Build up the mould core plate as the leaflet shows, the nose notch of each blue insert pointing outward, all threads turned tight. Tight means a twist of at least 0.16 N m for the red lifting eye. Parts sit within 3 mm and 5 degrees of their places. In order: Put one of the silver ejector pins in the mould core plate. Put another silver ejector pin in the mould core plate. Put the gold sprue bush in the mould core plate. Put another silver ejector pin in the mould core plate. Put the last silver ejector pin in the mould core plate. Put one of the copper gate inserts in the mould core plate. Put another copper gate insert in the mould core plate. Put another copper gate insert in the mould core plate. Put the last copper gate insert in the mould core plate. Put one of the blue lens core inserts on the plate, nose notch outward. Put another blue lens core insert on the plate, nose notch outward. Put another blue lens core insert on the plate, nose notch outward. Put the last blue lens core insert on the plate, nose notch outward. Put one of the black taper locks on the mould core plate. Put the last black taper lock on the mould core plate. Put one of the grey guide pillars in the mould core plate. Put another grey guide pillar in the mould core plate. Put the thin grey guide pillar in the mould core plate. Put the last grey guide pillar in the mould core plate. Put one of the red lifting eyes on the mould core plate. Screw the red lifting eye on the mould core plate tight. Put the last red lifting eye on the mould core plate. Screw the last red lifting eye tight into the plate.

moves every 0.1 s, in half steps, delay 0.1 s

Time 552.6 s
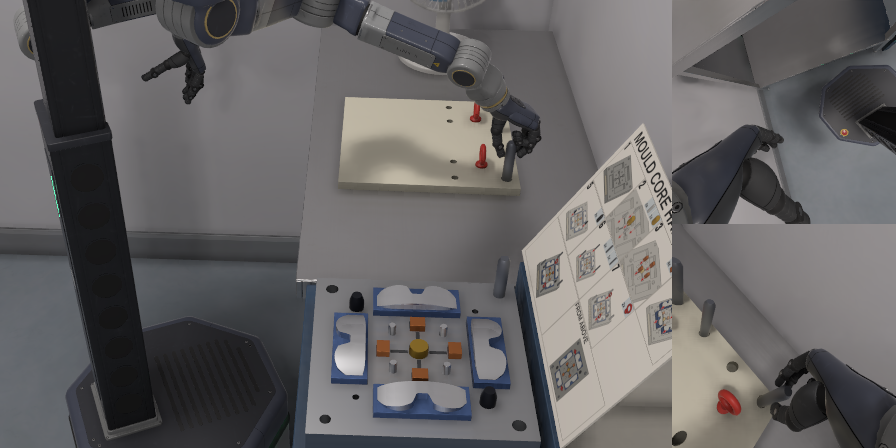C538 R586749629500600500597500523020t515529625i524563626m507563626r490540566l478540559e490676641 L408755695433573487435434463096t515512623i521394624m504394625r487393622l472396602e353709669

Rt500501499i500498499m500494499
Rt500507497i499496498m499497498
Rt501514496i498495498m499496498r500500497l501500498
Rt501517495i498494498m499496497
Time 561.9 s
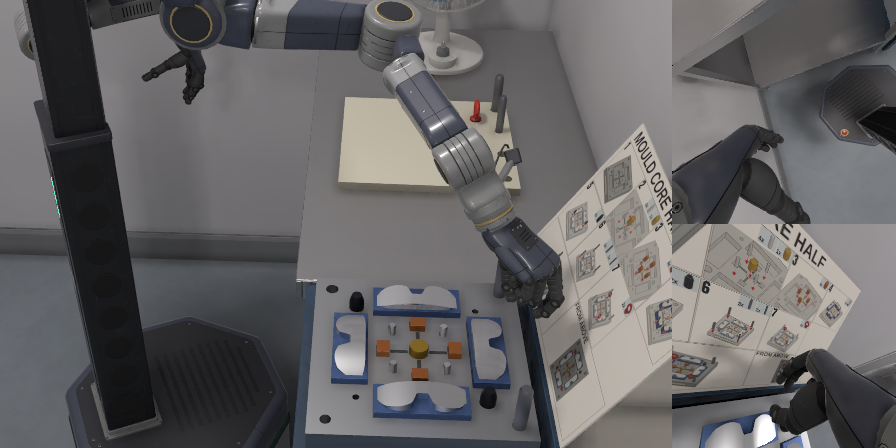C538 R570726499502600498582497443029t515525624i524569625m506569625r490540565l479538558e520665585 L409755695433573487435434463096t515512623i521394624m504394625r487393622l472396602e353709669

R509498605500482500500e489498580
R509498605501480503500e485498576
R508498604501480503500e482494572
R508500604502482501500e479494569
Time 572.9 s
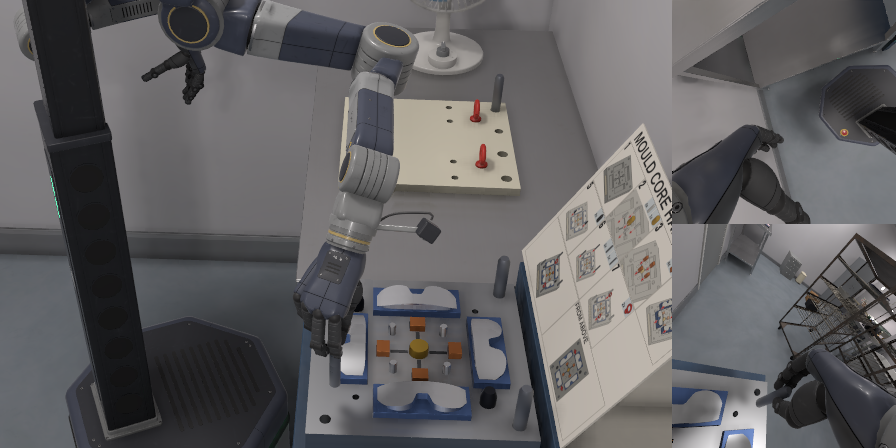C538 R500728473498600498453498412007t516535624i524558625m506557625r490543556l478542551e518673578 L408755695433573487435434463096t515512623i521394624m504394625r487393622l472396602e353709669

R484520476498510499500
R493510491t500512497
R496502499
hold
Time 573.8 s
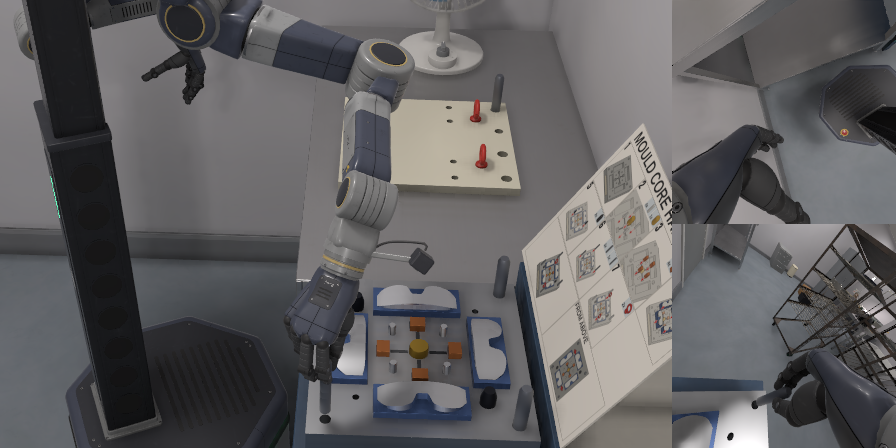C538 R498732468498600498448497415008t515535624i524558625m506557625r490543556l478542551e516677570 L408755695433573487435434462096t515512623i521394624m504394625r487393622l472396602e353709669

hold
hold
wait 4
R497498501
R497504501501500498500
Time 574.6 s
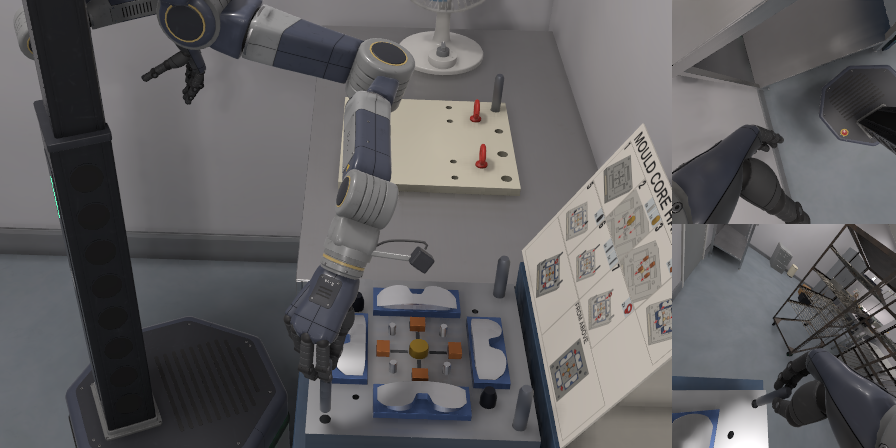C538 R498732469498600498448497415008t515535624i524558625m506557625r490543556l478542551e516677571 L408755695433573487435434463096t515512623i521394624m504394625r487393622l472396602e353709669

R496508499503500499500
R496508499504500500500
R498508499
R498508499503500499500
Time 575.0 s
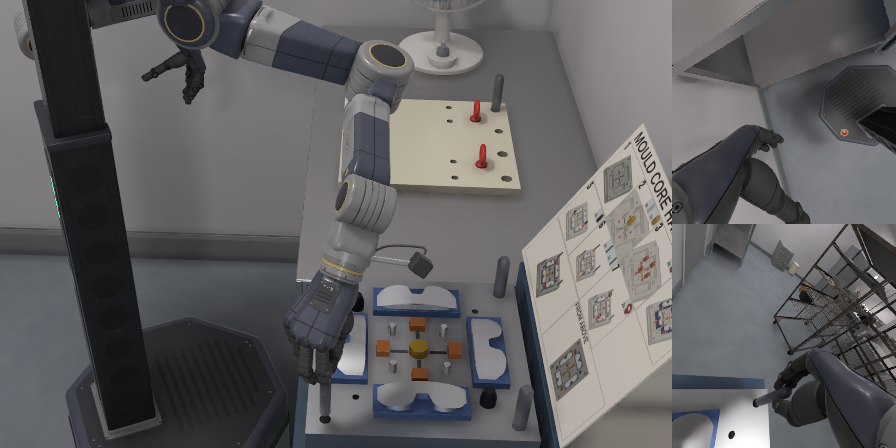C538 R498734468499600500448499415008t515535624i524558625m506557625r490543556l478542551e516677569 L408755695433573487435434463096t515512623i521394624m504394625r487393622l472396602e353709669

R496506499
R498504499
R499504502
R497504501
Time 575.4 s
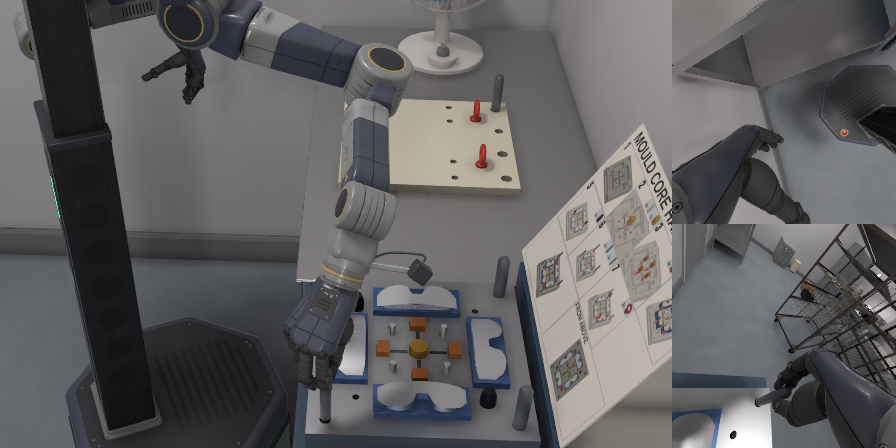C538 R498736468499600501448500415008t515535624i524558625m506557625r490543556l478542551e516678568 L408755695433573487435434463096t515512623i521394624m504394625r487393622l472396602e353709669

R497504501
R497502501
R497504501
R497506503
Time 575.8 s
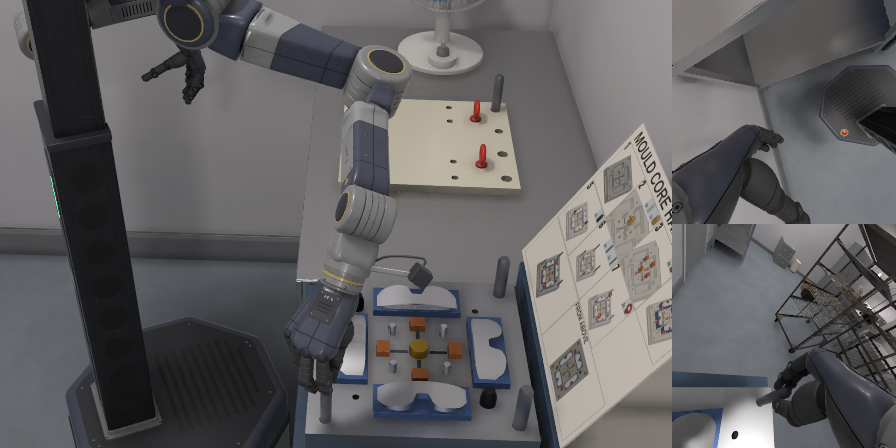C538 R498738468499600501448500415008t515535624i524558625m506557625r490543556l478542551e515679568 L408755695433573487435434462096t515512623i521394624m504394625r487393622l472396602e353709669

R497508503
R497506501
R497506501e501498498
R497508501
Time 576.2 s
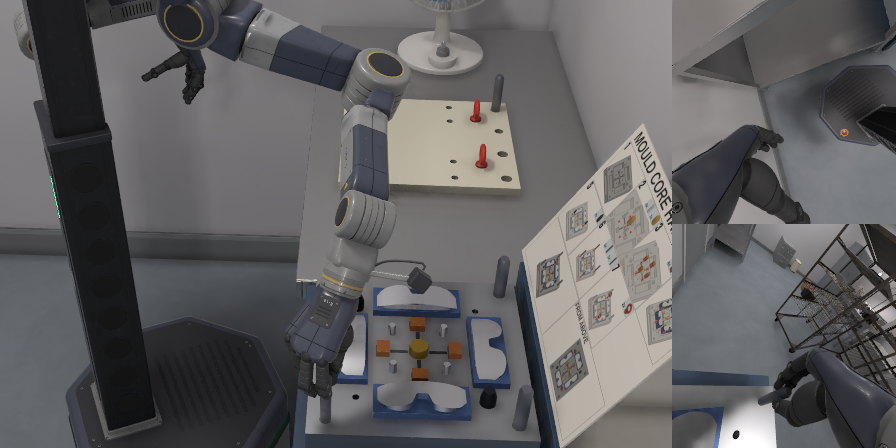C538 R498740468499600501448500415008t515535624i524558625m506557625r490543556l478542551e515680568 L408755695433573487435434463096t515512623i521394624m504394625r487393622l472396602e353709669

R497508501
R497508501
R497504501
hold
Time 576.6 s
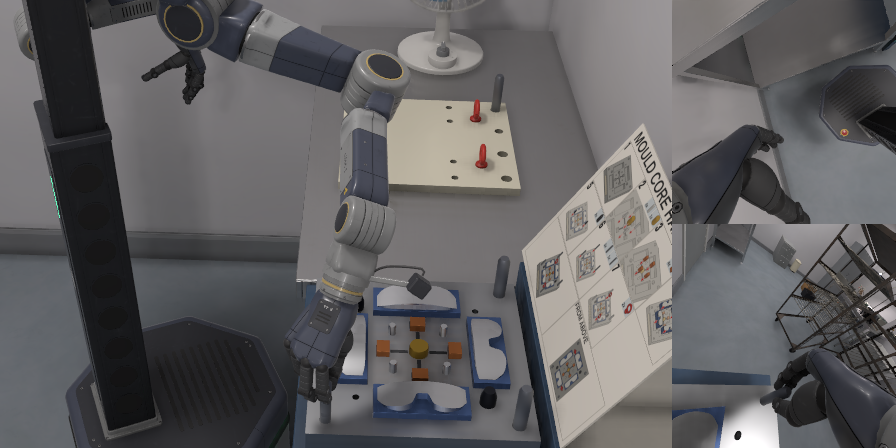C538 R498742468499600501448500415008t515535624i524558625m506557625r490543556l478542551e515681568 L408755695433573487435434463096t515512623i521394624m504394625r487393622l472396602e353709669

hold
R499500504t500510497i499495499m500495498
Rt500503499i500498499m500498499
R497498501t500499500i500501500m500501500
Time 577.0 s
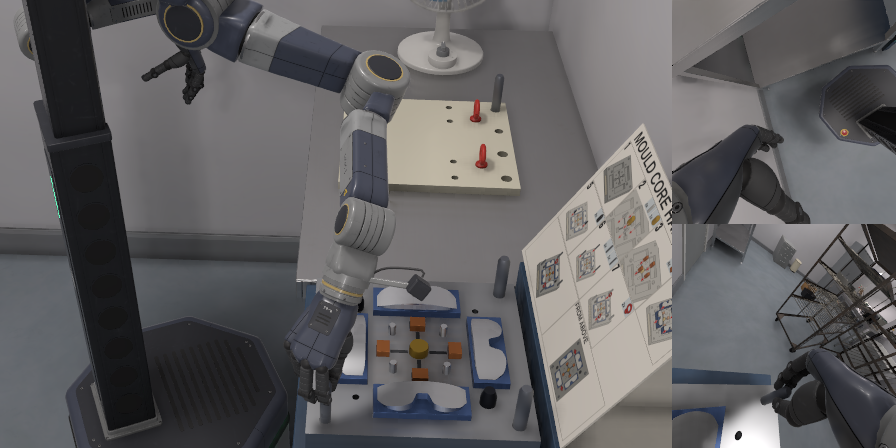C538 R498743468499600501448500415008t515535624i524558625m506557625r490543556l478542551e515681568 L408755695433573487435434463096t515512623i521394624m504394625r487393622l472396602e353709669

R497494501t500498500i500502500m500502500
R497480501t500497500i500503500m500503500
R499466502t500496500i500504500m500504500
R508452512500494500500t500490500i500510500m500511500r500500503l500498504
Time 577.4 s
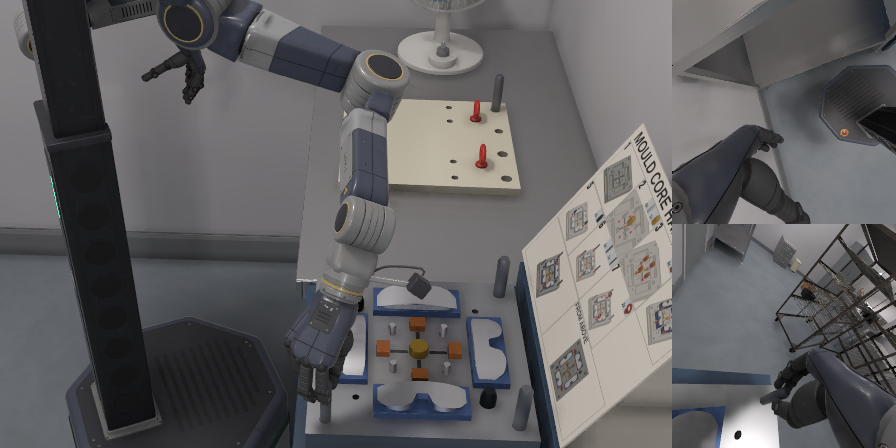C538 R498741468499600501448500415013t515532624i524560625m506560625r490543556l478542551e515680568 L408755695433573487435434463096t515512623i521394624m504394625r487393622l472396602e353709669

R518448525500484500500t500492500r500499504l500499503e517464528
R538472550500466500500r500498507l501498506
R558500571500452500500m500502500l501500503
R566514576500446500500r500500503l500500503e507490580
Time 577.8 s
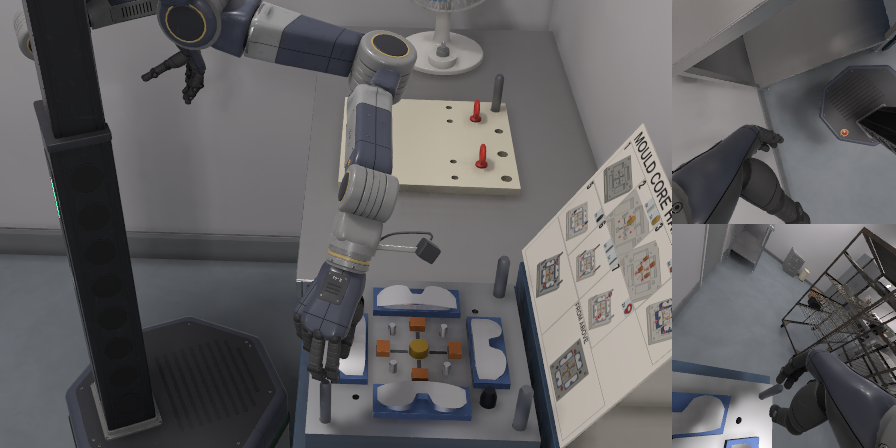C538 R503733474499600501460500408031t515524624i524570625m506570625r490542560l478540555e518674576 L408755695433573487435434463096t515512623i521394624m504394625r487393622l472396602e353709669

R563518573500448500500r500500502l500500502e501492572
R553518562500456500500r500500502e498494558
R539514548502466501500
R520506525503482499500l500500501
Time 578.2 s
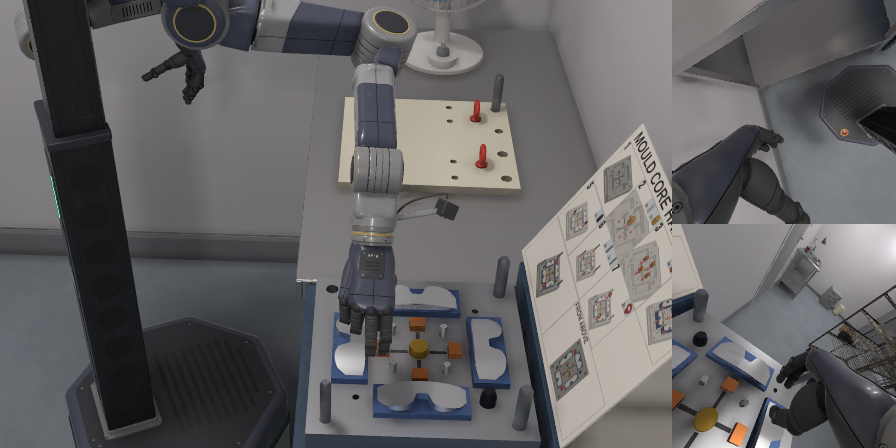C538 R517737490499600500497500400032t515523624i524570625m506570625r490541564l478540558e518673592 L408755695433573487435434463096t515512623i521394624m504394625r487393622l472396602e353709669

R505502509501494498500r500499501
hold
Rl501499501
B501501501
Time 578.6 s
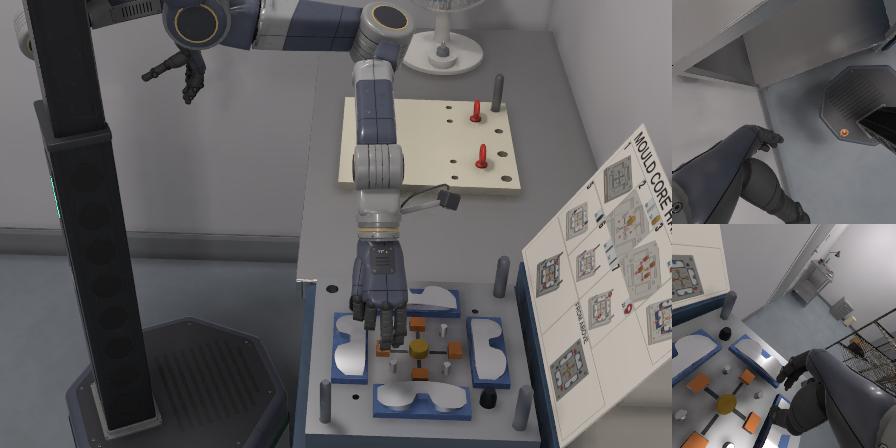C538 R520738493499600500506500400032t515523624i524570625m506570625r490540566l478540559e518673595 L408755695433573487435434463096t515512623i521394624m504394625r487393622l472396602e353709669

B506507508
B515518519
B524530531
B530539539
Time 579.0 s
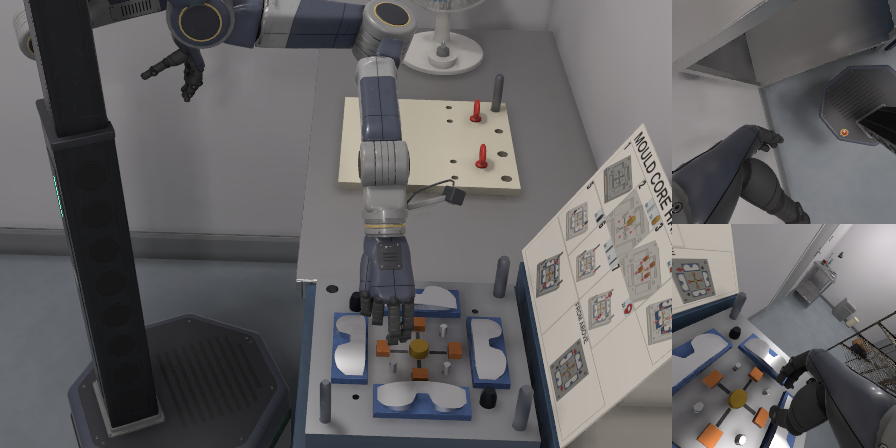C538 R524738499499600501509501400032t515523624i524570625m506570625r490540566l479539560e520673602 L407754698434574485436434460096t515512623i521394624m504394625r487393622l472396602e353709672

B531541541
B528537538
B522528530
B513516517
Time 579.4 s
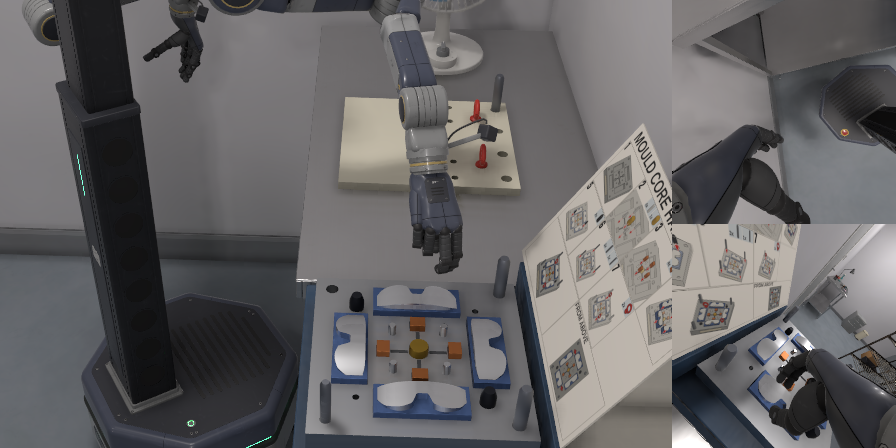C538 R544737539499600500521500402032t515523624i524570625m506570625r490540566l479539560e527673638 L404755722436573476441433454096t515512623i521394624m504394625r487393622l472396602e353709686

hold
hold
hold
hold
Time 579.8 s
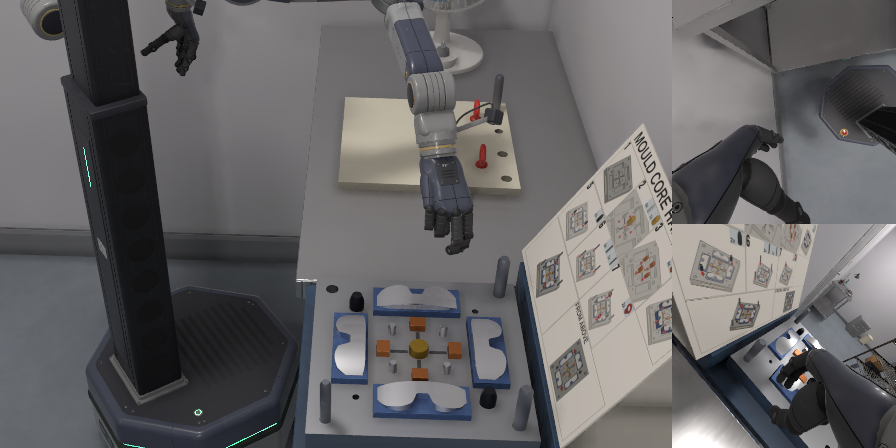C538 R548738545499600500523501403032t515523624i524570625m506570625r490540566l479539560e528673645 L402755725437573475443434452096t515512623i521394624m504394625r487393622l472396602e352708689

hold
hold
hold
hold
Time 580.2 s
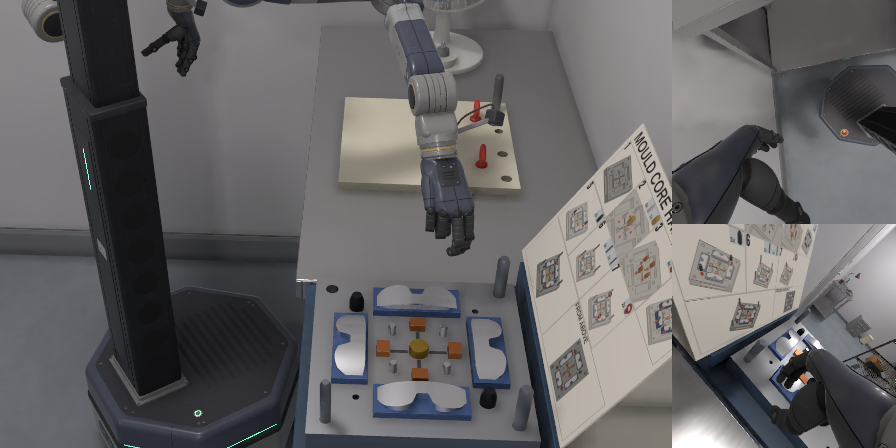C538 R548738546499600500523500403032t515523624i524570625m506570625r490540566l479539560e528673646 L402755725437573475443434452096t515512623i521394624m504394625r487393622l472396602e353709689

hold
hold
R501488513500496500500
R506478528500492500500
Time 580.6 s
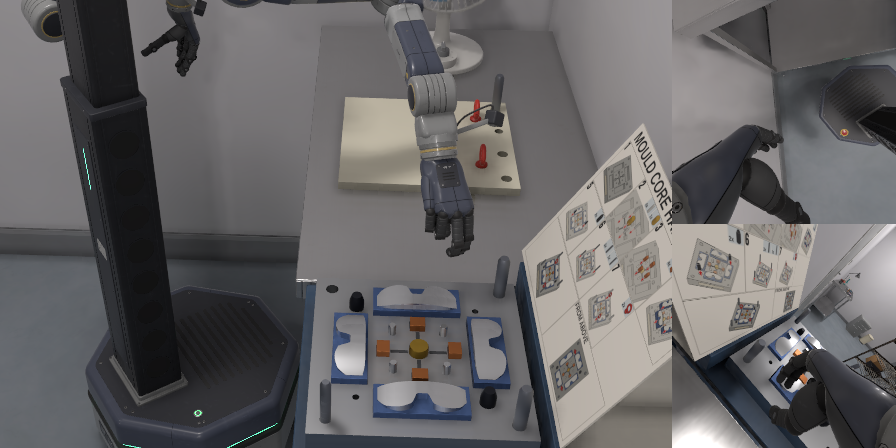C538 R548738545499600500523501403032t515523624i524570625m506570625r490540566l479539560e528673646 L402755725437573475443434452096t515512623i521394624m504394625r487393622l472396602e353709689

R511476548500486500500
R515478564500480500500
R520482584500476500500e471484566
R524486596501472498500e462486573
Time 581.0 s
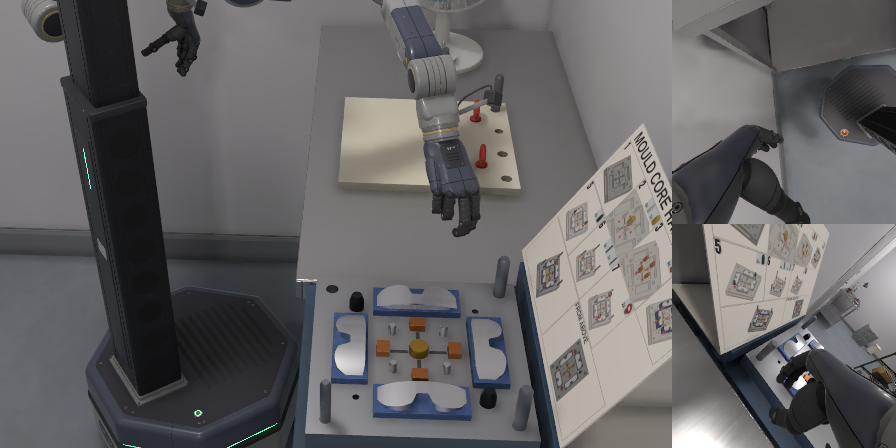C538 R551733556499600500534501406032t515523624i524570625m506570625r490540566l479539560e525671654 L402755725437573475443434452096t515512623i521394624m504394625r487393622l472396602e353709689

R525490603501470498500e454492572
R525494603500468500500e451490569
R525498603502468501500
R527498604502468501500
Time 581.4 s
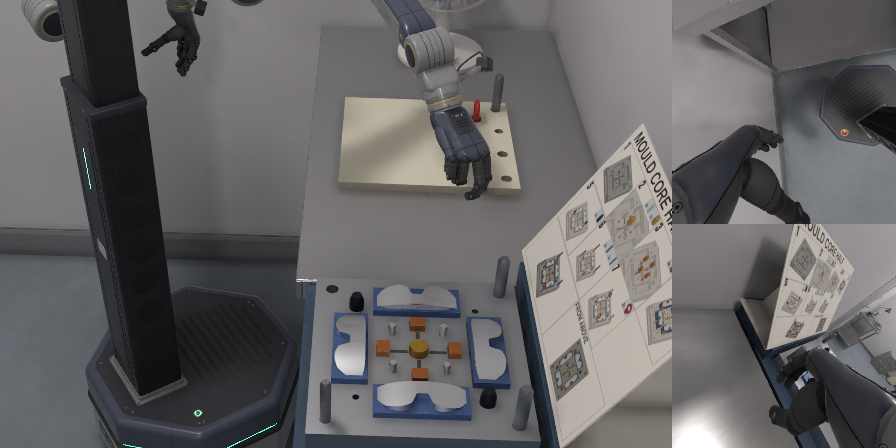C538 R557731578499600499554500416032t515523624i524570625m506570625r490540566l479539560e515668670 L402755725437573475443434452096t515512623i521394624m504394625r487393622l472396602e353709689

R527498604502468501500
R528498602500470500500e448492544
R528500602501470498500e449488540
R527500604503468499500e452492534
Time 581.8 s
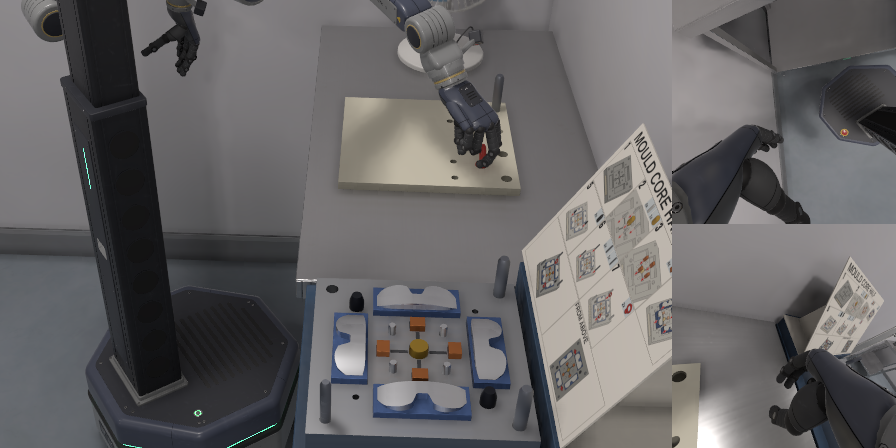C538 R563731601499600499573500431032t515523624i524570625m506570625r490540566l479539560e502667682 L402755725437573475443434452096t515512623i521394624m504394625r487393622l472396602e353709689

R525498603502468501500e454494529
R526498601500468500500e458492524
R528500602501468498500
R528500602503470499500
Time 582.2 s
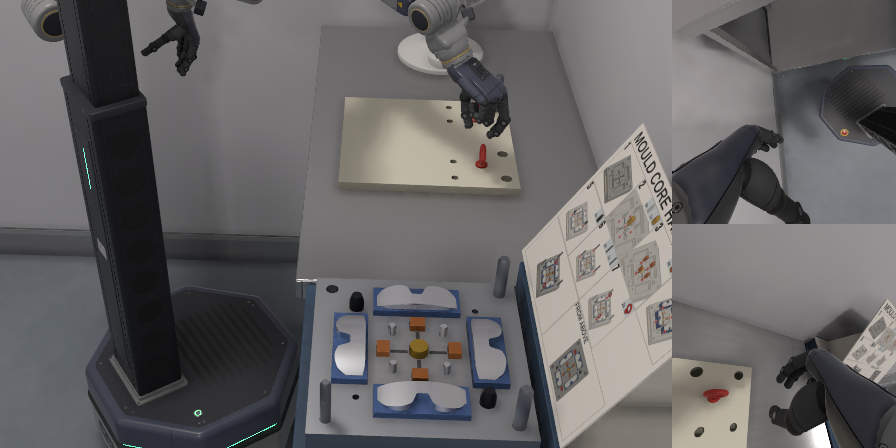C538 R569731625499600500587501451032t515523624i524570625m506570625r490540566l479539560e492665689 L402755725437573475443434452096t515512623i521394624m504394625r487393622l472396602e353709689

R528498602502470501500
R528498602500468500500e476492512
R527498604501468498500
R527498604501470498500
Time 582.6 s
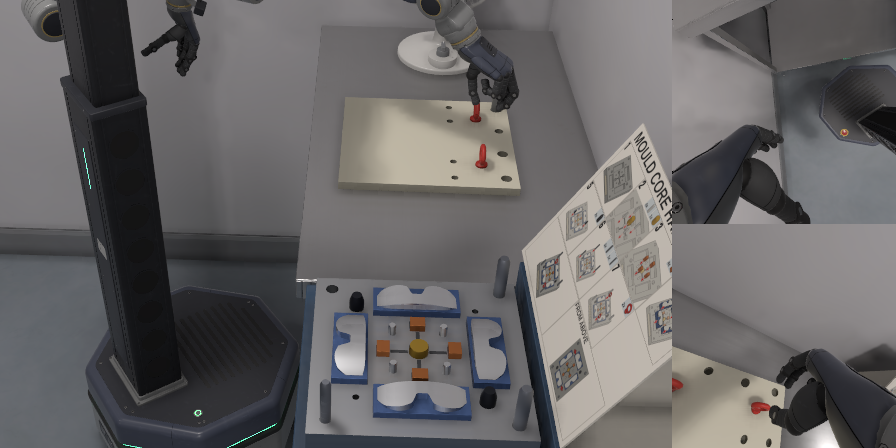C538 R575731648499600500597501474032t515523624i524570625m506570625r490540566l479539560e485665692 L402755725437573475443434452096t515512623i521394624m504394625r487393622l472396602e353709689

R526500601500470500500
R527502599502468501500e503498499
R529506600503468499500e508500497
R528510597503470499500e513504494
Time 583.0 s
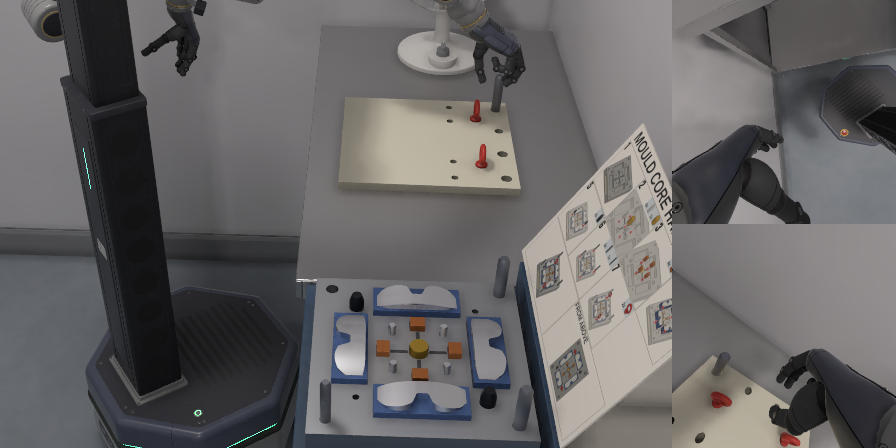C538 R582731671499600500600501498032t515523624i524570625m506570625r490540566l479539560e484665692 L402755725437573475443434452096t515512623i521394624m504394625r487393622l472396602e353709689

R522512584501474498500e516508493
R518514572501478498500
R512520550501484498500
R508520529502490501500
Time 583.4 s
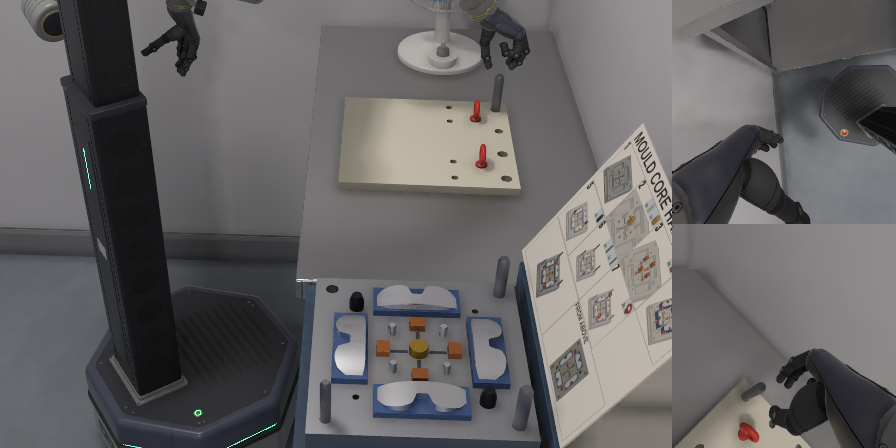C538 R587734691500600500598500518032t515523624i524570625m506570625r490540566l479539560e487667691 L402755725437573475443434452096t515512623i521394624m504394625r487393622l472396602e353709689

R504510512
R499502502501500498500
hold
hold
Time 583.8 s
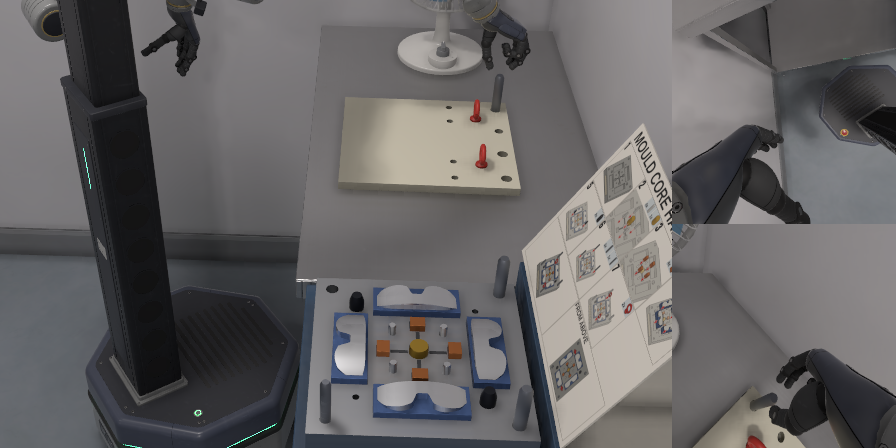C538 R588737696500600500597500523032t515523624i524570625m506570625r490540566l479539560e488669690 L402755725437573475443434452096t515512623i521394624m504394625r487393622l472396602e352709689

hold
hold
R500500496
R500500494
hold
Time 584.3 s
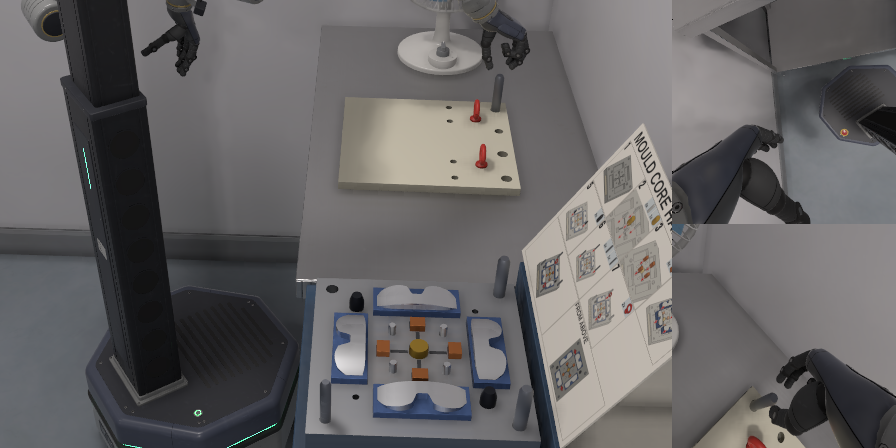C538 R588737696500600500597500523032t515523624i524570625m506570625r490540566l479539560e488669690 L402755725437573475443434452096t515512623i521394624m504394625r487393622l472396602e352709689

hold
hold
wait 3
R501506498
R501516498
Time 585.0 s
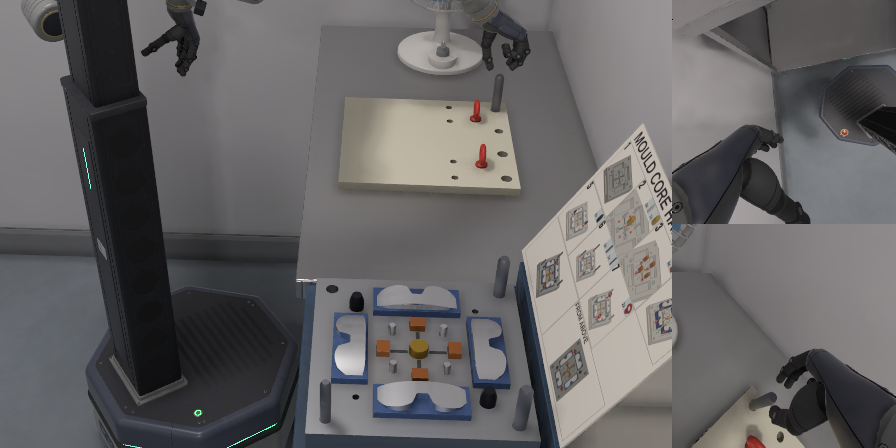C538 R588737695500600500597500523032t515523624i524570625m506570625r490540566l479539560e488669690 L402755725437573475443434452096t515512623i521394624m504394625r487393622l472396602e352709689

R499524497
R499530497
R499532497e511512494
R499530497
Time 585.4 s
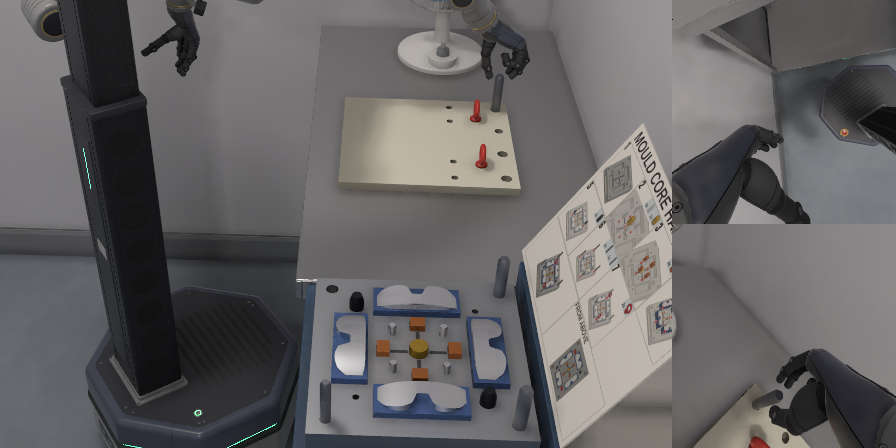C538 R589743695500600500597500522032t515523624i524570625m506570625r490540566l479539560e489672689 L402755725437573475443434452096t515512623i521394624m504394625r487393622l472396602e352709689

R498522499
R498516499
R499508497
R499502497
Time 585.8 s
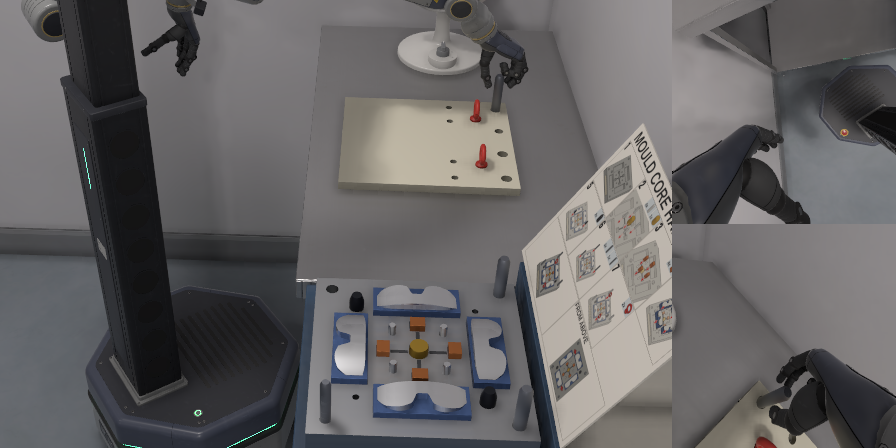C538 R589748695500600500597500523032t515523624i524570625m506570625r490540566l479539560e490674688 L402755725437573475443434452096t515512623i521394624m504394625r487393622l472396602e352709689

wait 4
Rt500505500i499495500m500495500
hold
Rt500505500i500495500m500495500
Rt500505500i500495500m500495500
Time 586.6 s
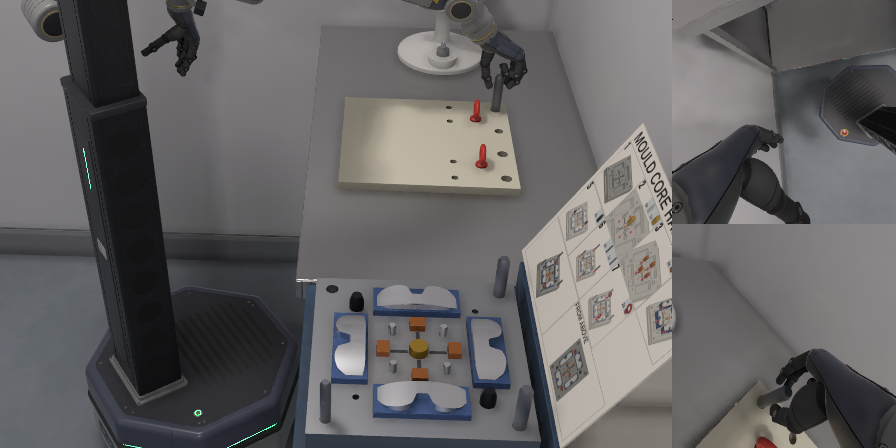C538 R589748695500600500597500523025t515527624i524567625m506567625r490540566l479539560e490675688 L402755725437573475443434452096t515512623i521394624m504394625r487393622l472396602e353709689

Rt500504500i500495500m500495500
Rt500504500i500495500m500495500
Rt500505500i500495500m500494500
Rt499500500m500494500
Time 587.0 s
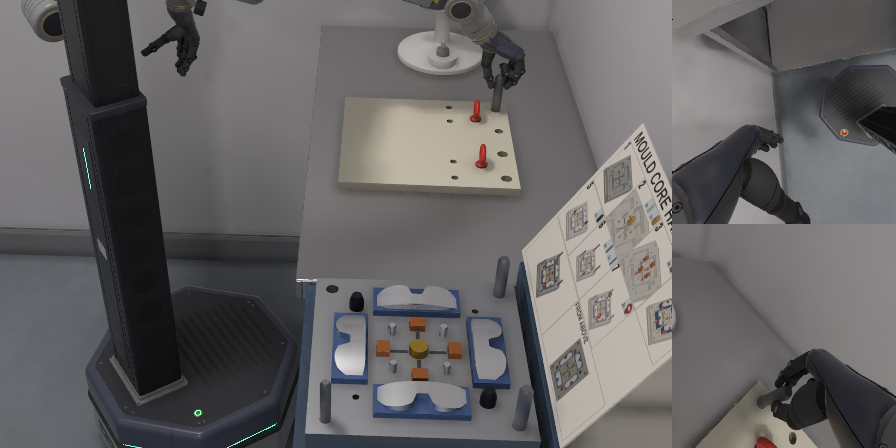C538 R589748695500600500597500523016t515531625i524561626m506561626r490540566l479539560e490675688 L402755725437573475443434452096t515512623i521394624m504394625r487393622l472396602e353709689

Rt500506498i499497499m500497498l500500499
Rt501513496i499496498m499496497r500500497l500500498
Rt501517495i499496498m499496497l501500497
Rt501515495i499495498m500494497r500500497
